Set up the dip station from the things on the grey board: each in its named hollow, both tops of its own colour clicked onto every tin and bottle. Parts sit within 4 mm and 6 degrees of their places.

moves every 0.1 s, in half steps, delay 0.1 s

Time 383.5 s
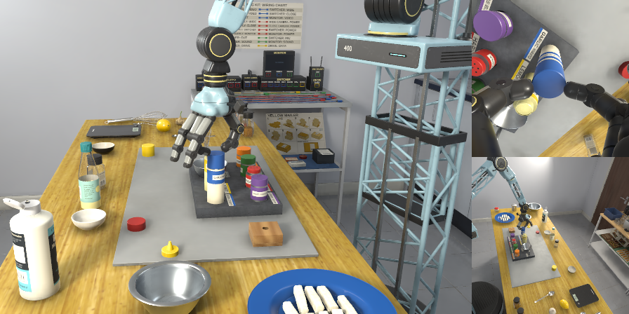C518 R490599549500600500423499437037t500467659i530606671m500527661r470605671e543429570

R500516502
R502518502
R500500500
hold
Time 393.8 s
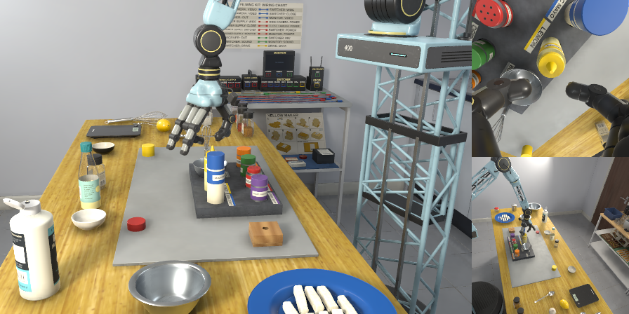C518 R484598574499600500426499432042t500464658i530608670m500530660r470609669e535426585

R434488603500480500500i500509492m500508509r500509492
R430498607500480500500t500499503i500505496r500506495
R430504607500480500500t500498502i500503497r500504497
R430512607500480500500t500500499i500503497
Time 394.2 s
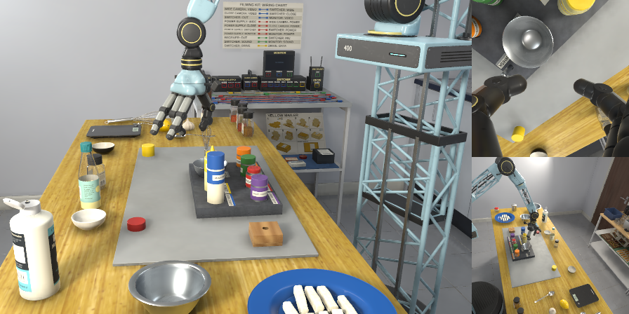C518 R469595597500600500438500422062t500457669i530619662m500542670r470623658e528426602

R430516607500480500500i500505496e459530576
R430518607500480500500t500502498i500505496e463534573
R432520607500480502500t500501499
R432522607500480502500i500505496
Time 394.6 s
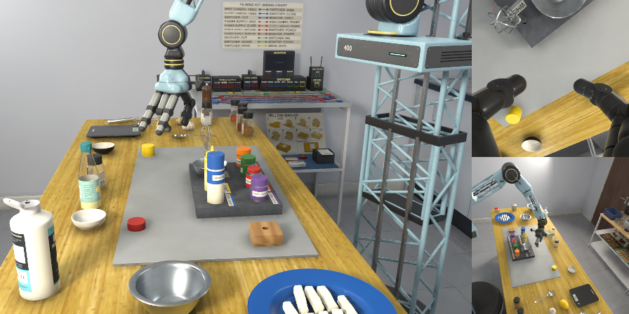C518 R456598617501600500449501414062t500456669i530620661m500542670r470624657e519432619

R432522605498480502500r500500499
R432528605498480500500
R432532605500482502500i500502498r500501499
R434540603500482502500r500505496
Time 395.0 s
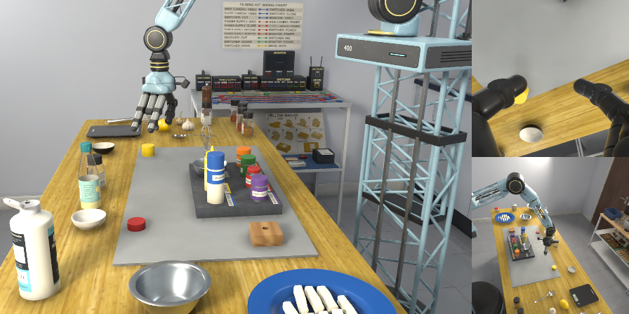C518 R440604644501600500465500406061t500457668i530623658m500542670r470621660e512443637

R437546598500482502500r500505496
R443558592500482502500r500503497
R451568577500486502500
R468568548500492502500e481576526
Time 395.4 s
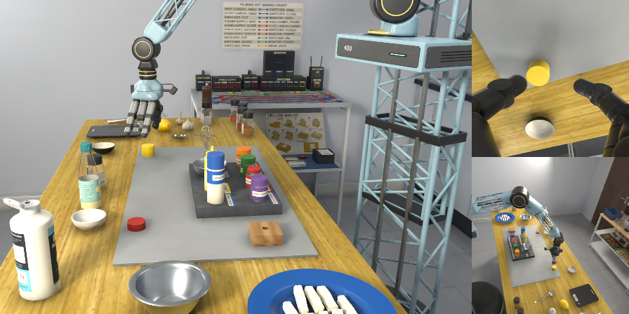C518 R428613662501600500477500403062t500457668i530623659m500542670r470625657e506460653

R485556522500496504500r500503497
R497532504
hold
hold
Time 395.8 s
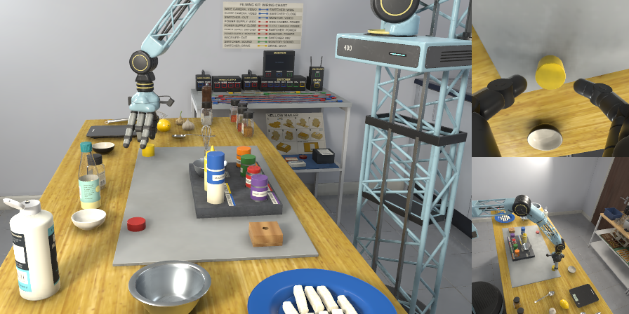C518 R424625669501600500481500402062t500457668i530623659m500542670r470622659e503473657

hold
R500500498
hold
R500508498t500503495i500502498m500496495r500502498
R500524496t500505492m500495492
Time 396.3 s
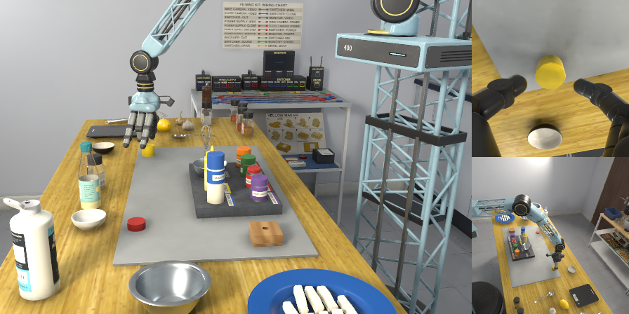C518 R424625669500600500481500402062t500457668i530623659m500542670r470623659e503472657

R500532496
R500526498m500496494
R500516498t500501497m500496496
Rm500495498
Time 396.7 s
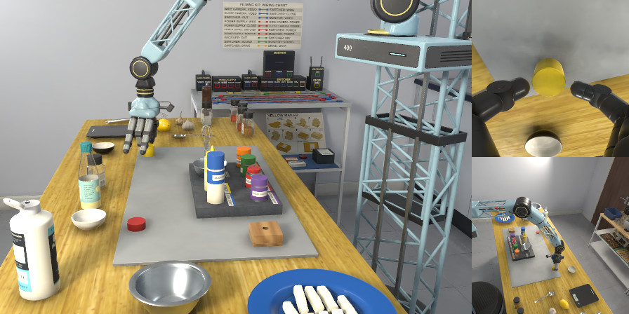C518 R424630669500600500481500402050t500462661i530622659m500536662r470622660e502477657

R500500500t500501498m500496499
Rt500502499m500495500
Rt500504500m500495500
Rm500495500
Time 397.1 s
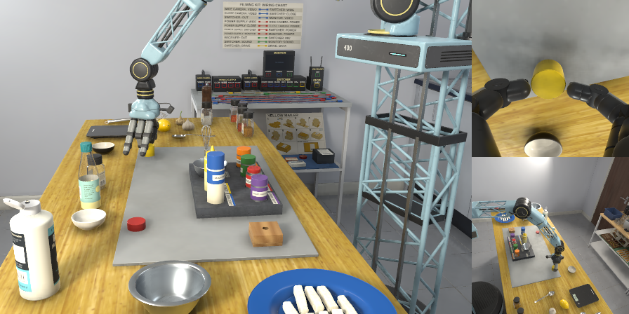C518 R423631669500600500481500402044t500463657i530622660m500531660r470622660e502478657

R500498500t500503501m500495500
R500494500t500504500m500495500
R502494500i500502498m500498499
Rt500505498i500499500m500495497r500499500
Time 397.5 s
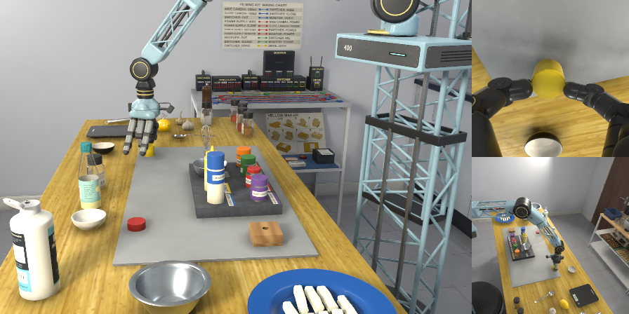C518 R423630669500600500481500402037t500466658i530622660m500526661r470622660e502477657

Rt500506498i500495504m500492496r500495504
Ri500493506r500492506
Rt500506498i500494505m500491496r500494505
R502486496i500495503m500492497r500496503
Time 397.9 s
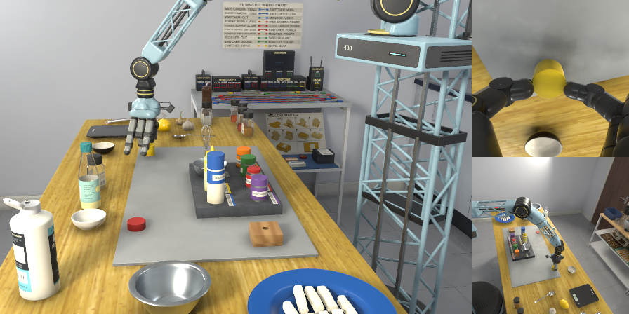C518 R424630669500600500481500402037t500467658i530615666m500527660r470614666e502477657

R505466491t500505498i500495503m500493497r500498501
R517446472500504500500
R536438445500508498500i500503498m500494498
R549436423500512498500r500498501
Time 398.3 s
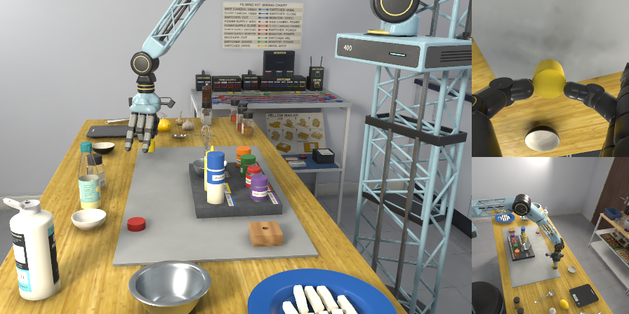C518 R425624666500600500480500402037t500467659i530604673m500527660r470608670e503470655

R558440410502514500500t500504498i500507495r500497501
R563446406502514498500i500506496r500498501
R565450401500514498500i500506496m500495498r500498501
R565454401500514498500r500497501
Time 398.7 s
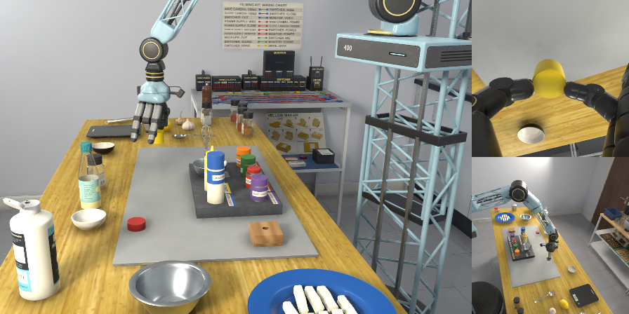C518 R437611648499600501471500404037t500467658i530606671m500527661r470605671e508451642

R565456401500516498500r500498501e535438421
R564458399500516498500i500503498
R564458397500516498500r500501499
R566460399500514498500
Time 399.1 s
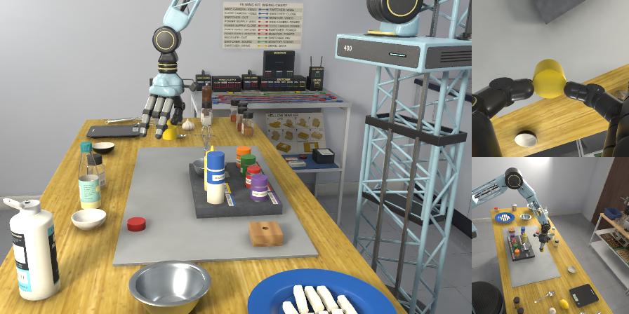C518 R449603629499600500461500408037t500467658i530612668m500527661r470603672e516437626

R566462399500514498500
R566464397500516498500
R566464397500516498500
R566466399500514498500
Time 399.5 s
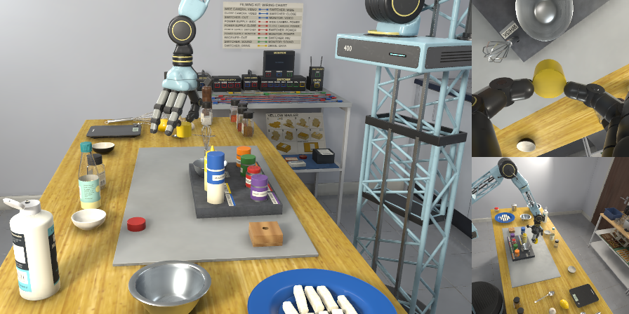C518 R463594607499600500450500413037t500467658i530613667m500527661r470604671e526426610

R566470399500514498500
R565476401500514498500e553476423
R559484406502514498500e549484425
R547500424502512500500e531496444
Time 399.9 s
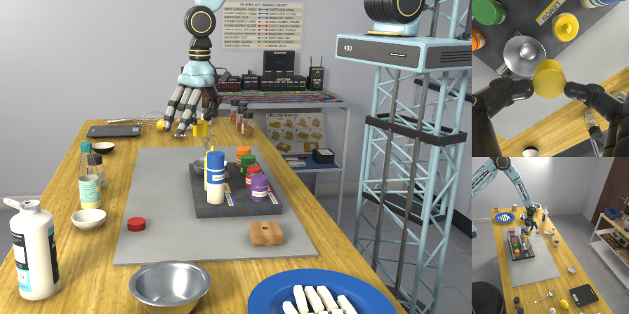C518 R477587585500600500441500419037t500467658i530613667m500527661r470604671e537419595

R530518452500508500500e510510465
R515522478e498514480
R505512493
hold
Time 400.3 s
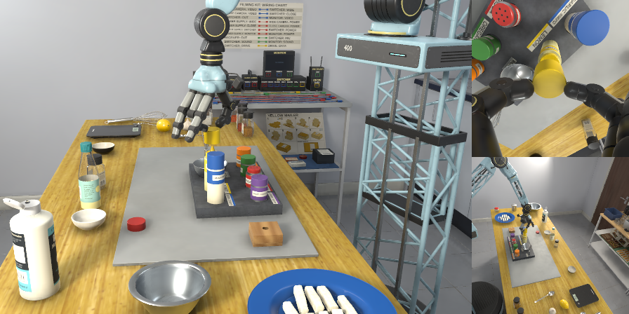C518 R486588571500600501435500424037t500467658i530613667m500527661r470604671e541419585

hold
hold
R500502500
R500506500
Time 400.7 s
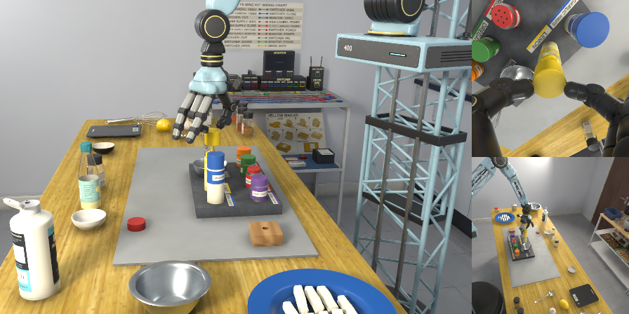C518 R486589570500600500435500424037t500467658i530613667m500527661r470604671e541419585

R500508500
R498510502
R498512502
R500512500
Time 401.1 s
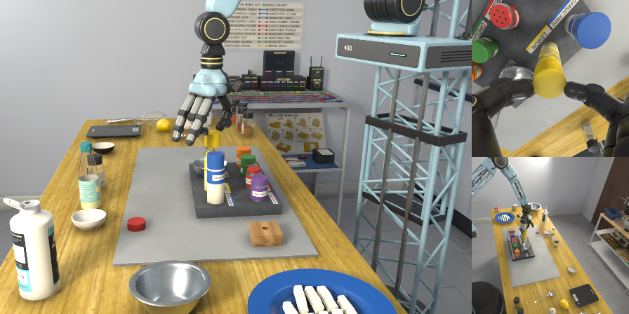C518 R486591570500600500435500424037t500467658i530613667m500527661r470604671e540421585

R500510500
R500510500
R502510500
R502510500
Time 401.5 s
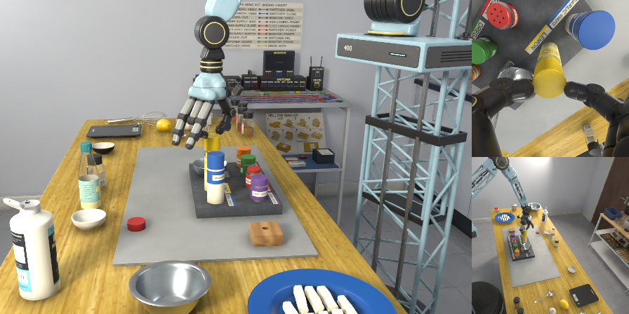C518 R486593570500600500435500424037t500467658i530613667m500527661r470604671e539422585

R500512500
R500512500
R500510500
R500510500
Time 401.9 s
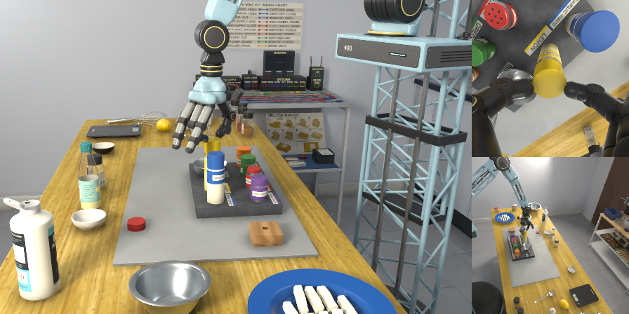C518 R486596570500600500435500424037t500467658i530613667m500527661r470604671e537424584

R500510500
R500512500
R502512500
R502512502
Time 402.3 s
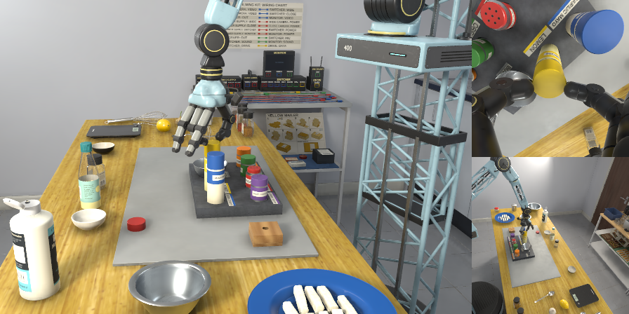C518 R486598570500600500435500424037t500467658i530613667m500527661r470604671e536426584

R500510502
R500514500
R500516500
R502518500
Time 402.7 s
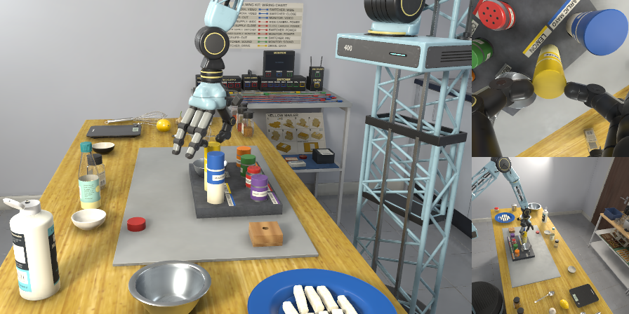C518 R486599570500600500435500424037t500467658i530613667m500528660r470604671e535427584

R500500500
hold
hold
hold
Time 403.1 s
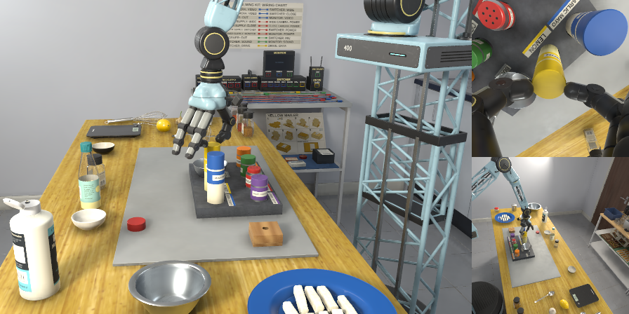C518 R486600570500600500435500424037t500467658i530613667m500527660r470604671e535427584

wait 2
Rt500502499m500497499r500501500
R502500500t500501500m500499500r500501500
Rt500499500m500501500r500499500
R500500500r500499500
Rt500498500m500502500
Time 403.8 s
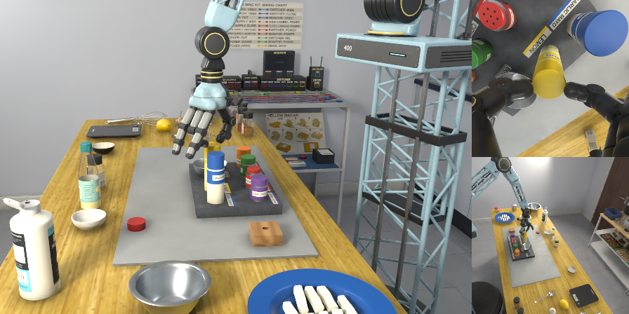C518 R486600570500600500435500424038t500466658i530613667m500527659r470603671e535427584

R500496500t500498500m500502500
R498476498t500495501m500505500
R495456495500498500500t500493506i500506496m500509505r500510494
R481454480500492498500t500490512i500507495m500512511r500515490
R465464460500484498500t500494509r500516490
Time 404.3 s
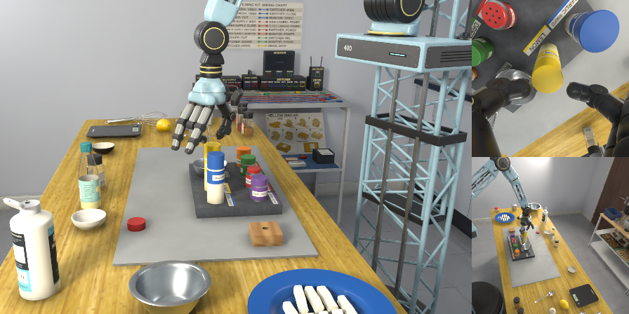C518 R486595570500600500435500424047t500463659i530614666m500532660r470605670e538424585

R442492439500476500500t500498505i500506495r500512492
R428520422500468500500t500500501i500506495r500507495
R423540415500466500500t500498501i500505496r500503497
R421552415498466500500t500501499
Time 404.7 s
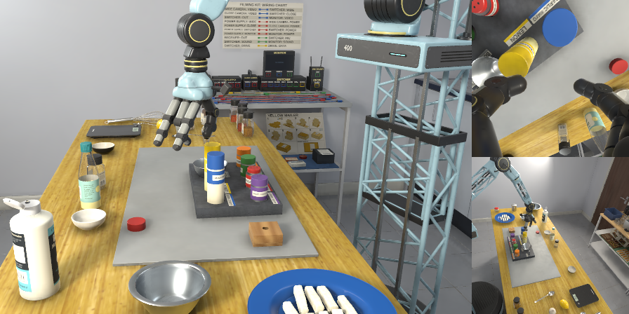C518 R477591560500600500447500415062t500456669i530621660m500542670r470622660e535428582

R423560415498466502500r500502498
R426564418498466502500t500501499i500501499r500504496
R430568420498468502500
R431570426498470502500i500502498e466614470
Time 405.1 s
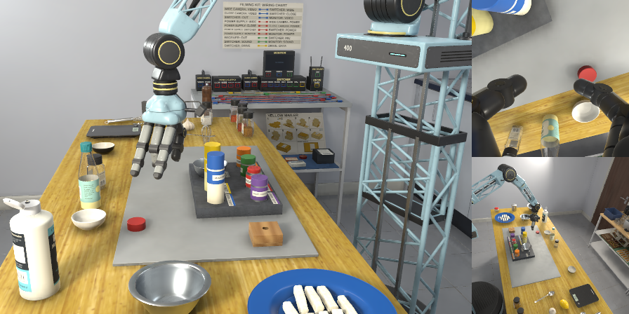C518 R458604539501600501473501404062t500457669i530623658m500542670r470622660e525449575

R437574433496472502500r500503497e471616473
R446578440496476502500e475618479
R462574456498484502500r500503497e482604486
R477564475498490502500
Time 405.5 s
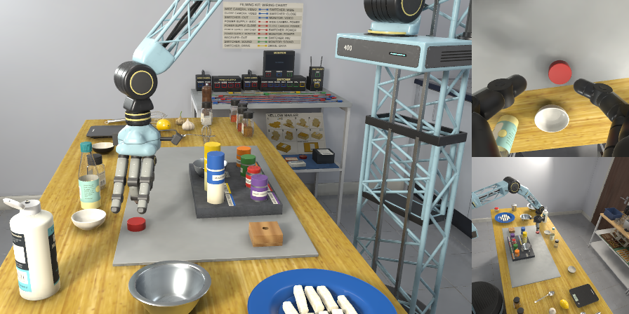C518 R445620525502600501494501400062t500456669i530623659m500542670r470621660e518475569

R489540489
R498516498r500503497
hold
R502500502498500502500
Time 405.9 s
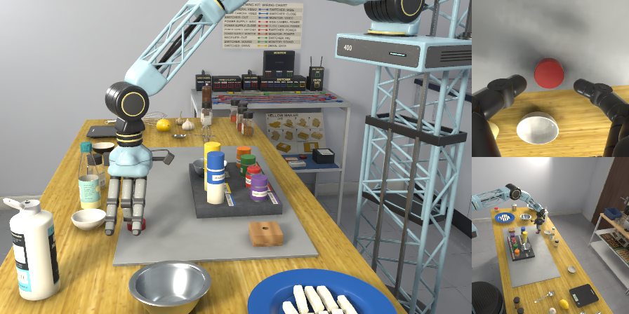C518 R441629521501600500499501400062t500456669i530623659m500542670r470621661e517487568

Rr500503497
R500500500
Rt500501499i500502498m500499499r500505495
R500512500t500504493m500495493
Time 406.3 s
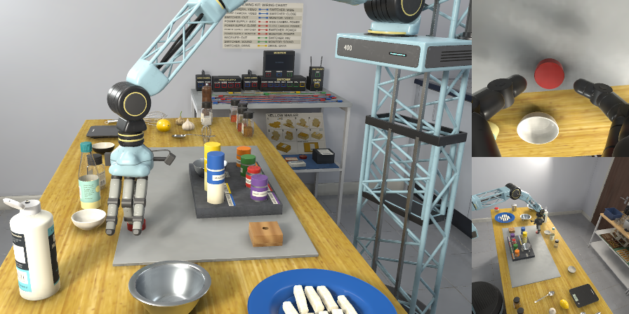C518 R441629521500600500499500400062t500456669i530623659m500542670r470619662e517486568

R500530498t500505492m500495492
R500534498m500495492
R500524500t500502496m500496495
R500512502t500501498m500495498
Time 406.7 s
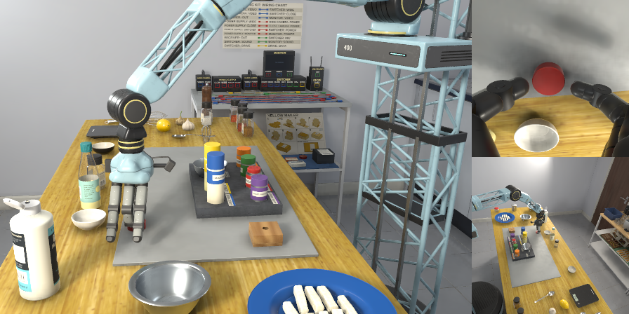C518 R441633521500600500499500400053t500461663i530622660m500536664r470619662e516491568

Rt500501498m500496499
Rt500502499m500495500
Rt500503499m500495499
Rt500503500m500495500
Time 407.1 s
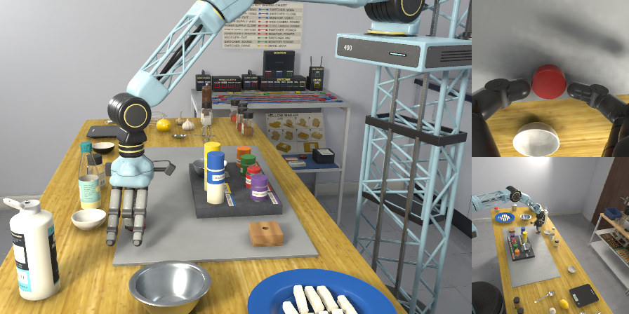C518 R441636521500600500499500400045t500463658i530622660m500532660r470619662e516492568

Rt500503500m500495500
R500496500t500503500m500495500
R500494500m500499500
Rt500504499i500501499m500497498r500504496
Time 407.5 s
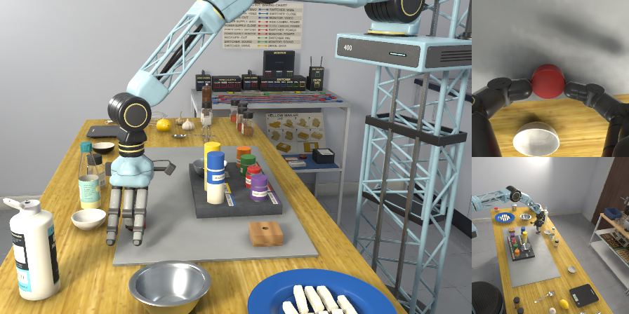C518 R441635521500600500499500400038t500466658i530622660m500526661r470619662e516492568

R502498500t500506498i500498502m500494496r500501500
Rt500506498i500493505m500492496r500496503
Ri500491507r500494505
Rt500506498i500492506r500492506
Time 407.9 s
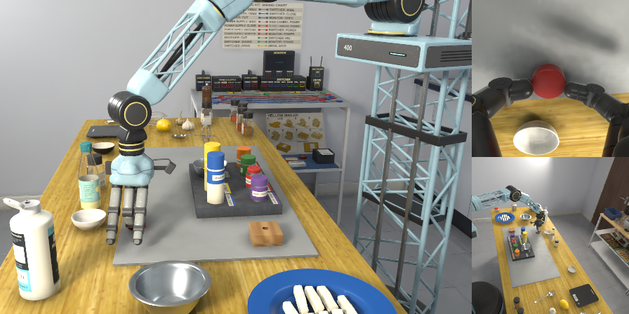C518 R441635521500600500499500400037t500466658i530619662m500527660r470618663e516491568

R500482500i500496503m500493497r500492506
R500458500t500505498r500493504
R505426505500498500500m500494498
R513400510500494500500r500499501
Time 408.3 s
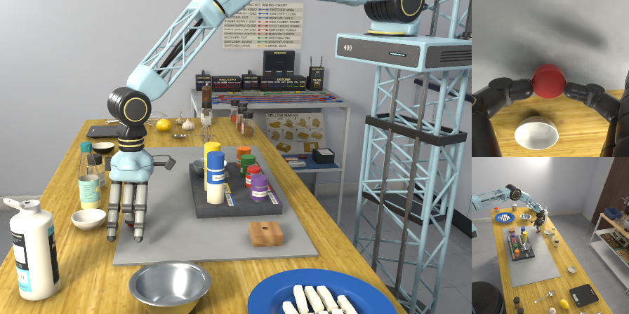C518 R441631521500600500499500400037t500467658i530608670m500527660r470609670e517487568

R525390519500490500500i500501499r500496502
R538396528502486500500t500504499i500502499m500495498r500497502
R551406538502480498500i500503498r500503498
R564416549502476498500
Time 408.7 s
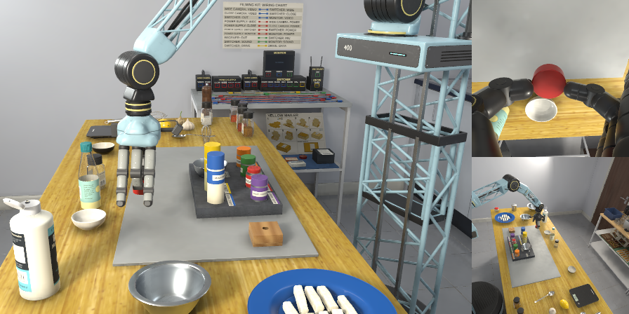C518 R445612524499600499504499400037t500467658i530608670m500527660r470606672e520464572

R576430559502470498500i500503498r500511493
R589446566502466498500r500506495
R595460571502464498500e536410544
R600474572502462498500i500501499r500502498e536420544
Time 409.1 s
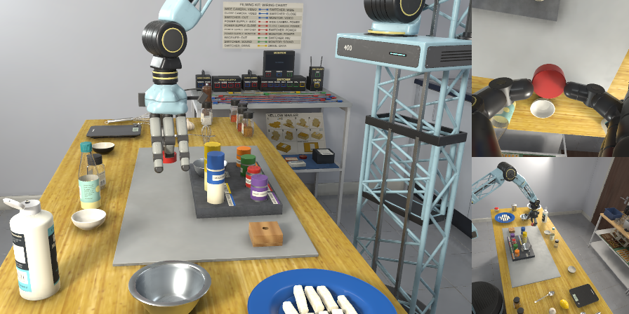C518 R463594536499600500527500404037t500467658i530612668m500527660r470611668e527440581

R600484574502462498500e530432545
R600492576500462498500e526442545
R602500574500460498500
R602508574502462498500
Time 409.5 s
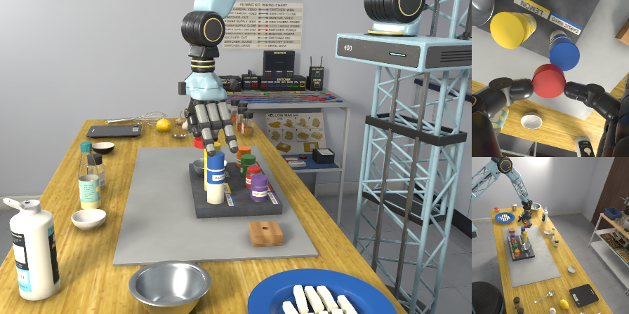C518 R481590550499600500550500413037t500467658i530610669m500527660r470607671e534424590

R600518572502462498500
R595530571502464498500
R586546564502468498500
R571566552500474498500
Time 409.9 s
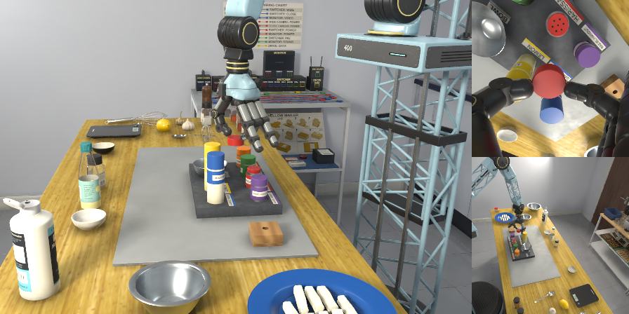C518 R503593566499600500573500432037t500467658i530609670m500527660r470607671e538417596

R549574534500482498500
R525568519500490500500
R509548507
R504522502
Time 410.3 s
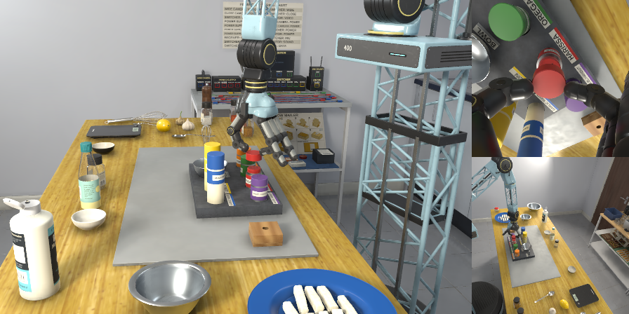C518 R517608576500600500584500446037t500467658i530609670m500527660r470607671e533426590

hold
R498500500
hold
R500502498
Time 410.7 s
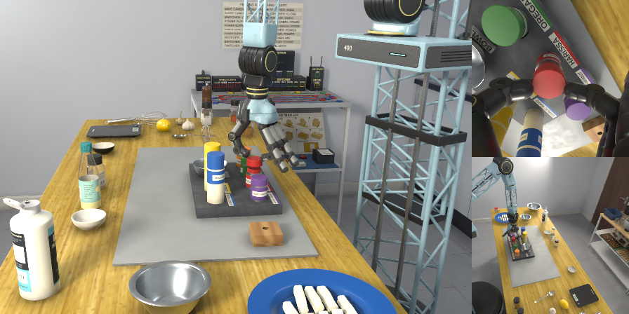C518 R517611576500600500584500446037t500467658i530609670m500527660r470607671e532428588

R500504500
R498508500
R498510498
R500512500
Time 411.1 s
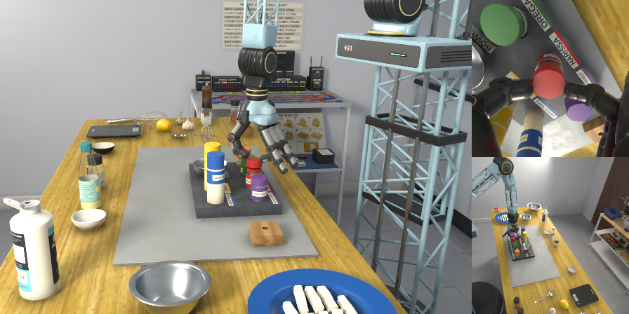C518 R517612576500600500584500446037t500467658i530609670m500527660r470607671e531429588

R502512500
R502510500
R500510500
R500510502
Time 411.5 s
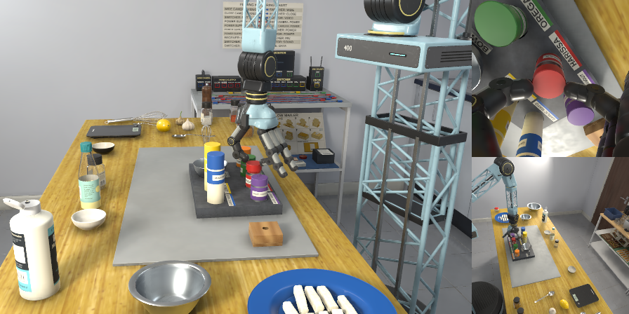C518 R517615575500600500584500446037t500467658i530609670m500527660r470607671e530431586

R500512502
R500512500
R500510500
R500512500
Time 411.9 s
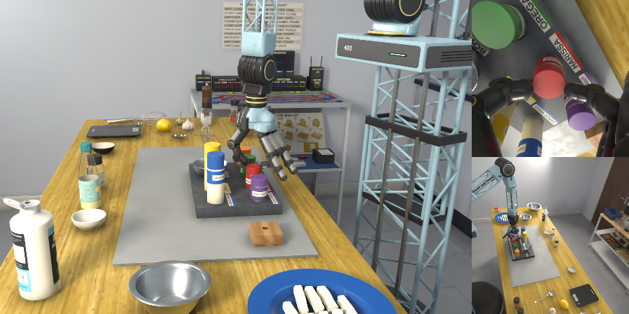C518 R517617576500600500584500446037t500467658i530609670m500527660r470607671e529433585

R500516500
R500516500t500504499i500505497m500495500
R500500500
hold
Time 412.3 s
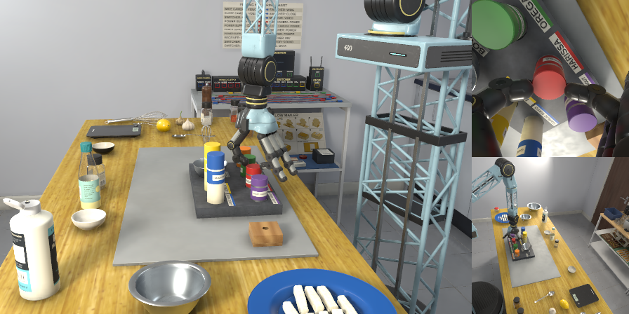C518 R517618575500600500584500446038t500467657i530610669m500528658r470607671e529434584

hold
Ri500499501m500495499
hold
hold
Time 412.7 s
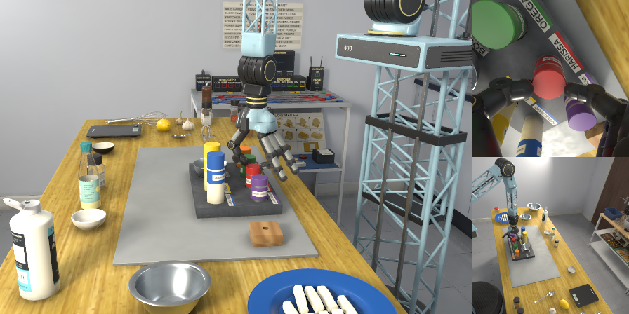C518 R517617575500600500584500446037t500467658i530613666m500527660r470607671e529434585

R500500500t500502499i500500499m500497499r500504497
Rt500501500i500501499m500499500r500501499
Rt500499500m500501500r500501500
hold
